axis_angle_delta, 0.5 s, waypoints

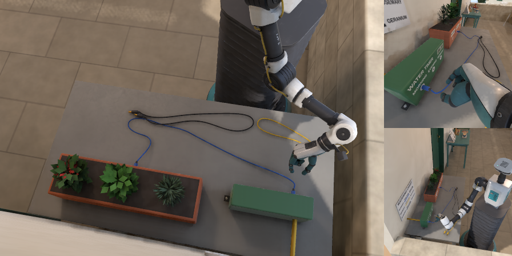R 443 -426 906, 28 -47 -84, -86 -51 0, 16, tips 15 25 124, 15 68 125, 6 44 74, -10 40 66, -21 39 59. Base. Camera 351 -862 2075, -26 24 -93, 75 66 -4

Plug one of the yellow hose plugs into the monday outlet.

position: 0.1 0.1 0.0; rotation: -0.08 0.82 -0.57 0.2; gripper: 1.5; thumb: 0.0 -0.1 0.0; index: 0.0 0.0 0.0; middle: 0.0 0.0 0.0; ring: 0.0 0.1 0.0; little: 0.0 0.0 0.0
base: -0.5 0.2 0.5
